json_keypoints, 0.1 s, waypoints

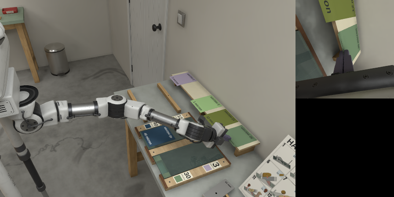R 1043 -260 906, 85 0 -52, 52 0 85, 0. Base. Camera 415 -829 1732, 30 73 -62, 93 -37 1
{"arm": {"points": [940.6, -260.9, 969.2, 1037.6, -260.5, 897.9, 1048.1, -260.4, 915.1]}, "base": [0.0, 0.0, 0.000]}

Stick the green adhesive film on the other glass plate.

{"arm": {"points": [955.2, -261.2, 1002.8, 1051.5, -260.2, 930.6, 1062.3, -260.0, 947.9]}, "base": [0.2, 1.0, 0.000]}
